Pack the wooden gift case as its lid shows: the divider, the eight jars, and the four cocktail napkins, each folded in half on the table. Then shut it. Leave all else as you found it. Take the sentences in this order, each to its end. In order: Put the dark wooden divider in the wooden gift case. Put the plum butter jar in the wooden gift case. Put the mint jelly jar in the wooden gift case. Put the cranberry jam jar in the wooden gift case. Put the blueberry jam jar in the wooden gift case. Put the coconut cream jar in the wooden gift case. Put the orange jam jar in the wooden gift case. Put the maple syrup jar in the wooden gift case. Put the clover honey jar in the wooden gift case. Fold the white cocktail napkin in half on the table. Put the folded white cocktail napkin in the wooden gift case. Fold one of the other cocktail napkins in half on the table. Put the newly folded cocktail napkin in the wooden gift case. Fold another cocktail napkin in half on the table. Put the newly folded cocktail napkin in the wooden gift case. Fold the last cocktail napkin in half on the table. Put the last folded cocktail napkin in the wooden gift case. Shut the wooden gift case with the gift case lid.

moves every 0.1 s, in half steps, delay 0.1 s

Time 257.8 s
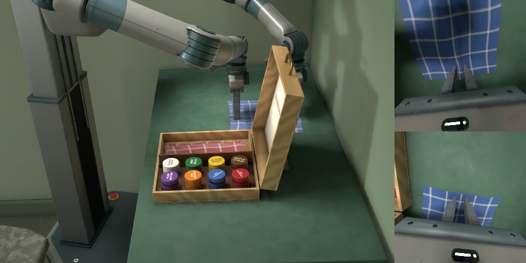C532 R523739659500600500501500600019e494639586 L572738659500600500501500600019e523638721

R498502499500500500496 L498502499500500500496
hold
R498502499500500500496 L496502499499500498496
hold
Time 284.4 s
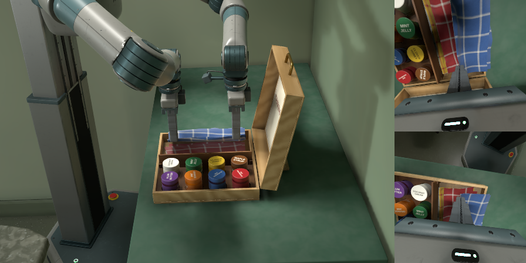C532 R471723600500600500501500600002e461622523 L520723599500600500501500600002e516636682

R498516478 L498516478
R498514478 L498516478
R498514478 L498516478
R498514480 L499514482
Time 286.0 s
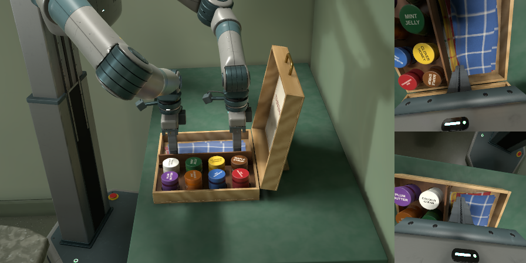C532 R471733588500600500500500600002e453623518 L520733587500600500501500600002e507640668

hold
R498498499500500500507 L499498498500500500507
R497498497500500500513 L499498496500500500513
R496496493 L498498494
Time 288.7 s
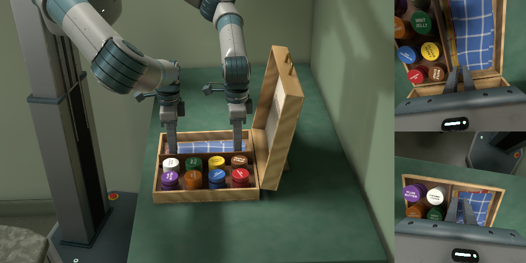C532 R471726587500600500500500600015e451618516 L520726587500600500501500600015e509637669

R500452500501512504500 L494472562e539488564
R499448498503514503500 L492472569500500500508e539486566
R505436495504522507500 L490476577e537488575
R510426491505532509504 L489480586501500502512e535494582
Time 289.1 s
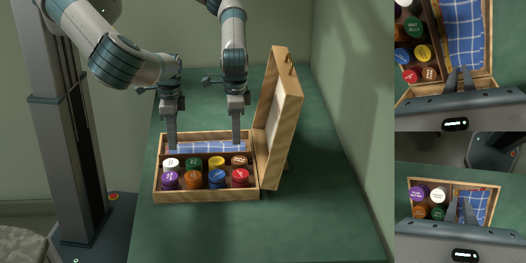C532 R471719587498600501507499600018e450614514 L519722595501600500501500600015e515635679

R516416489506536513500 L487482593e533494588
R516414489508538512500 L488484597501500502503e531492589
R518412489508538512500 L488484599
R518414491508540512504e475448484 L487484595500500500505
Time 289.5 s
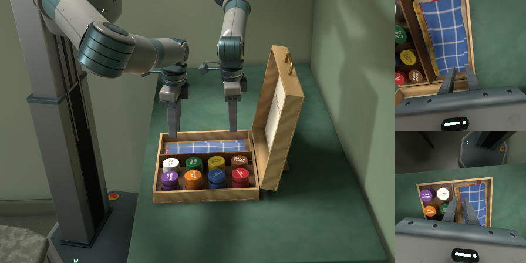C532 R473706585493600506527497596022e446605510 L517719611500600500501500600030e521634694

R529416492506538513500 L486484585
R542420493506536513500 L483486573501500502505
R550422494505534511500 L481488567
R554424493505534511500 L480490564502500501505
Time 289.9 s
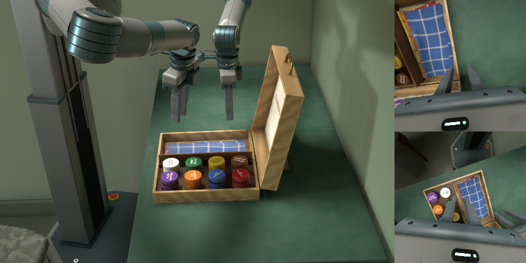C532 R478691583488598512549495587026e442596508 L515716626501600499501501600040e525632709

R555424495505534511500 L480490562
R553424496507534510504 L480488562500500500505
R553424496507534510500e512468507 L482488563e505488555
R555424495505534511500 L482488561501500502505
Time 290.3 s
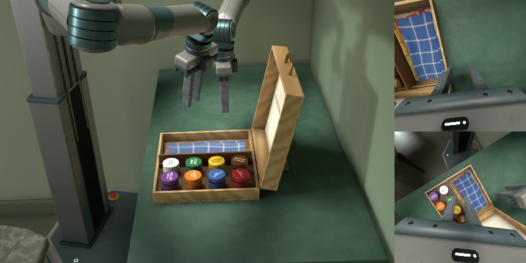C532 R488678581484597519566496575030e442591509 L512715636500600500501500600050e526632719

R565424494505534511500 L481488551
R573426494505534511500 L482490540501500502505
R581426494507534510500 L484492533
R583426493507534510503 L486492531500500500505
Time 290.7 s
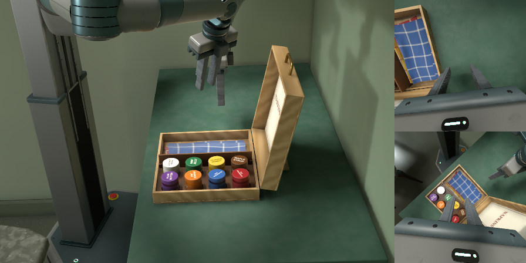C532 R499665580482595526581499559030e445586511 L509713646500600499501501600060e526630728

R583426493505534509500e541472528 L484492531
R581426494505534509500e544470531 L484492531502500499505
R581426494505534509500e547472535 L484492531
R584430495505534509500e548478537 L485492529
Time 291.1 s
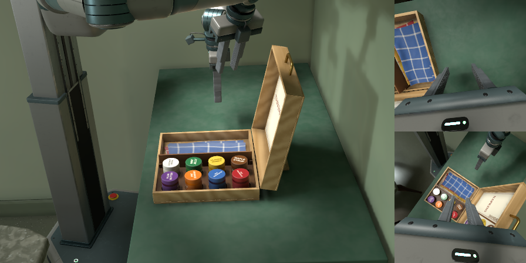C532 R514652578482593533591503541033e452581515 L507712651500600500501500600070e526630732

R584450497505532509500e553486541 L490492524
R587470501504528507500e559492546 L492492515500500500505
R587486501504524507500 L495494512
R587490501504522505500 L494494510
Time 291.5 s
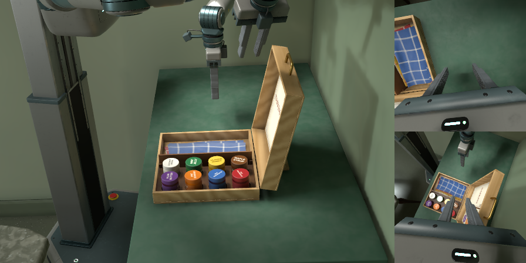C532 R530642577484590540597507523033e460578522 L505711655500600500501500600075e526629736

R588492502504522505500 L494496510
R588494502504524505500 L494496508500500500505
R586492503504524505500 L494496508
R582492502502522506500 L496494507
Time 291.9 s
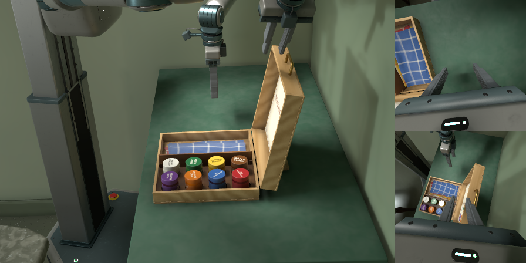C532 R546641577485588544599511510033e471579531 L504710656500600500501500600080e526629737

R555494503501516504500
L497496505
R505498503 L497498503
hold
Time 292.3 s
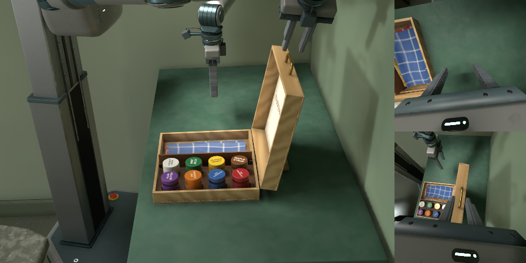C532 R557640577487587547599515500033e479581540 L504710657500600500501500600080e526628737

hold
hold
hold
L498500501
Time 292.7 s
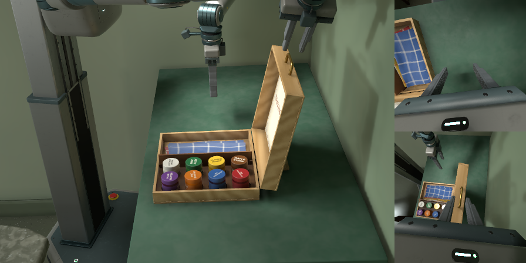C532 R557640577488587547599514499033e479581540 L504710657500600500501500600080e526629737

L498500501
R496498501
hold
R496498501
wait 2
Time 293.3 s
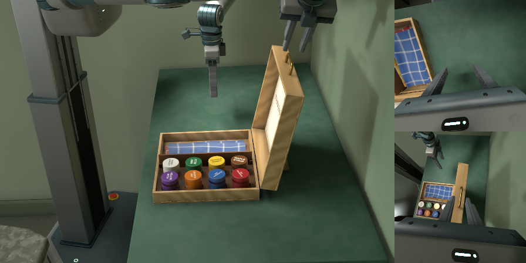C532 R557640577488587547599514499033e479581540 L504710657500600500501500600080e526629737

R495516512
R491534521500500500497 L498498501
R490548530
R492548529500500500496
R492538523
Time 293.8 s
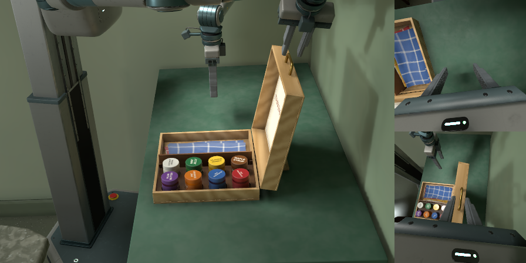C532 R556645579488587547599514499030e479584539 L504710657500600500501500600080e526629737

R492528517500500500497
R494518514e506508507
R495514512e507504509
R496508507
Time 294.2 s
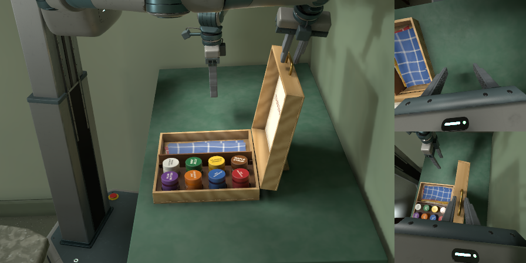C532 R556651583487587547599515499024e479586538 L504710657500600500501500600080e526629737

R497504505
hold
hold
hold
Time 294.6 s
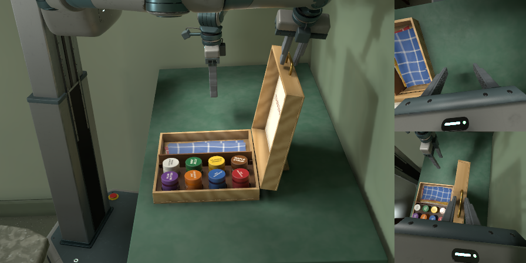C532 R556653583488587547599514499024e479586539 L504710657500600500501500600080e526629737

hold
hold
R496496501
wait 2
R496498501499500498495
hold
R496498501500500500495
hold
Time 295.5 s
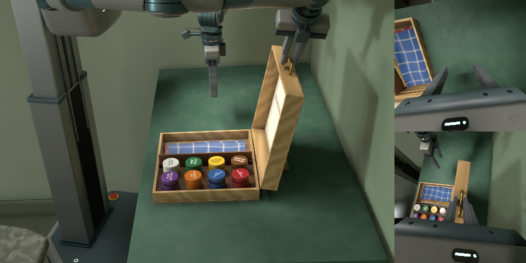C532 R555653583488587547599514499019e479586538 L504710657500600500501500600080e526629737

R497498503500500500495
hold
R497498503500500500497
hold
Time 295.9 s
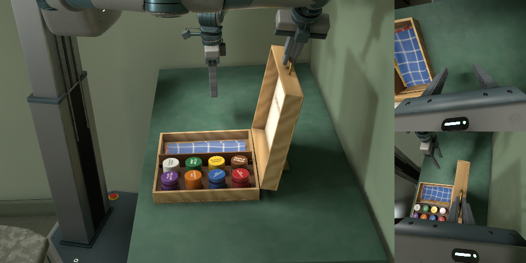C532 R555653583488587547599514499009e479586538 L504710657500600500501500600080e526629737

hold
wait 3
R490496501
R484494502499500498500
R475492501
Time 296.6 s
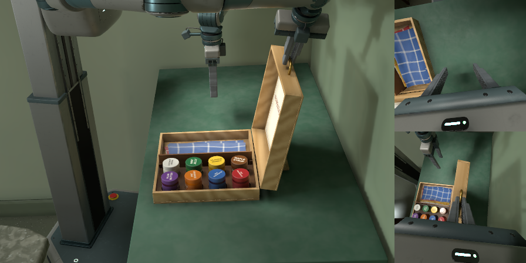C532 R555653583488587547599514499008e479586538 L504710657500600500501500600080e526629737

R469490502499500498500
R461488501499500498500
R455488502499500496500
R444488501501500496500
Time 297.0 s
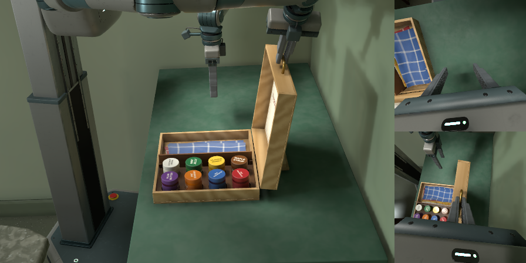C532 R550651583490588547599512499008e474584533 L504710657500600500501500600080e526629737

R438488503501500496500
R432488502501500496500
R432490502501500496500
R432492502501500496500e450490462
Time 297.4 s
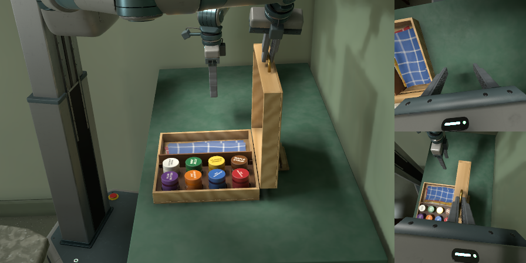C532 R539650584493588547600508499008e465582525 L504710657500600500501500600080e526629737

R434494502501500496500
R432498502501500496500
R432500502499500496500
R432502502501500496500
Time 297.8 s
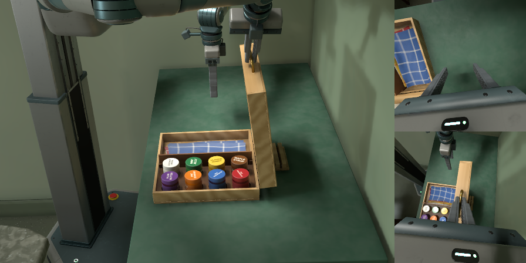C532 R528650584496588547600505499008e455581517 L504710657500600500501500600080e526629737

R432504502501500496500
R432506502501500496500
R434506502501500496500
R434508502501500496500
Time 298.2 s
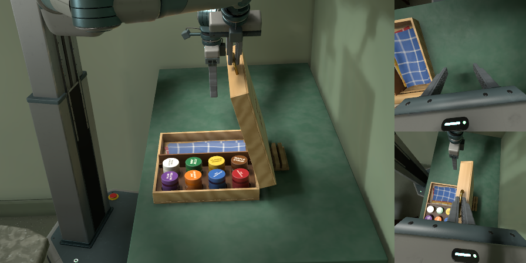C532 R517651584499588547600501500008e445582511 L504710657500600500501500600080e526629737

R436510501501500496500e450508477
R436512501501500496500e450506479
R436514501501500496500e451508480
R436518501501502496500
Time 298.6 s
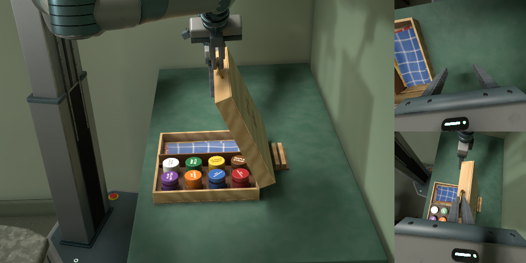C532 R506654584502588547600498500008e435583506 L504710657500600500501500600080e526629737

R436520501501502496500
R438522501501502496500
R438524501501500496500
R440526502501500496500
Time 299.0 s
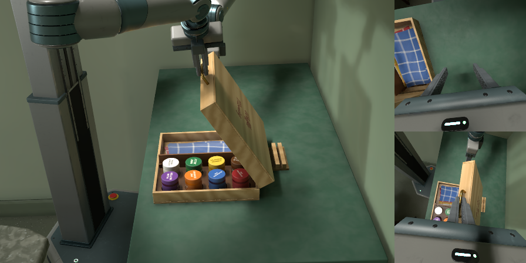C532 R495659584505588547600494500008e425586503 L504710657500600500501500600080e526629737

R442526502501500496500
R442528502501502496500
R442532502501502496500
R442534502501502496500
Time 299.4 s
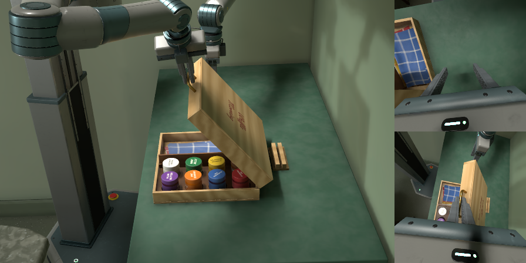C532 R485664584508588546600491500008e416590500 L504710657500600500501500600080e526629737

R446534500501502496500
R446536500501502496500
R449538502
R452536501501502498500e460516497
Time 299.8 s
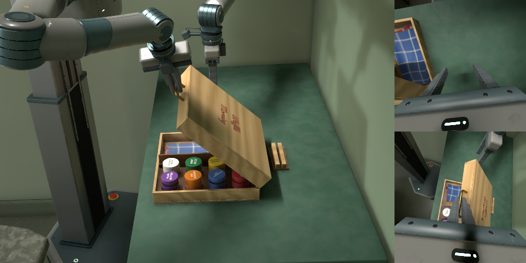C532 R477672584512588546599487500008e407595499 L504710657500600500501500600080e526629737

R461530501501502498500e466512499
R471520502e477506498
R484506500502502499500
hold
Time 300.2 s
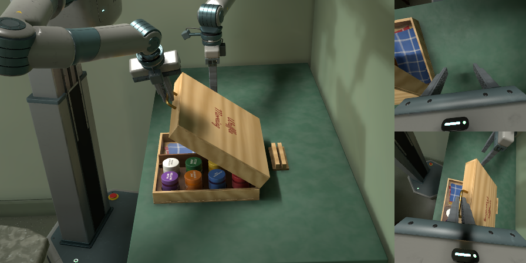C532 R471677584514588546599485500008e400597498 L504710657500600500501500600080e526629737

hold
hold
R485506500
R475518501502502499500
R467530501501502498500
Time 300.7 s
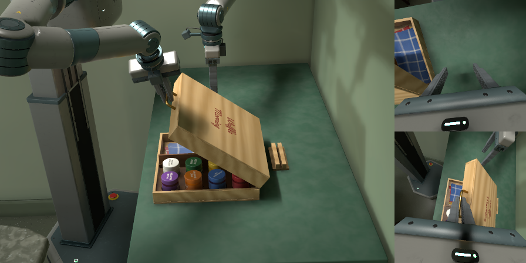C532 R471678584514588546599484500008e399597498 L504710657500600500501500600080e526629737

R465536501501502498500
R461542501501502498500
R461546501501502496500
R461550501501502496500
